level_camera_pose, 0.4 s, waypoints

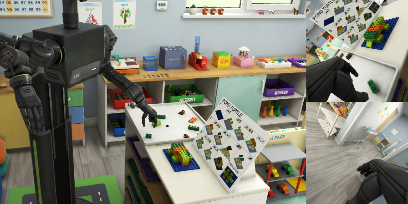R -340 488 924, 0 100 0, 63 0 -78, 81, tips 13 -10 103, 18 89 104, 3 90 105, -11 90 102, -24 88 86. L 22 833 1599, -4 100 1, -99 -4 13, 26, tips 13 -12 105, 12 -66 105, 5 -36 62, -8 -34 55, -18 -33 50. Base. Camera 910, 2 40 92, 100 -5 0
R415622481500600500563500422081t500500500i500500500m500500500r500500500l500500500 L506708650496600501401496513026t500500500i500500500m500500500r500500500l500500500 B500500500

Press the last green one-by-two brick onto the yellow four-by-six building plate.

L505720647497600500401497512026m500500499l500500499
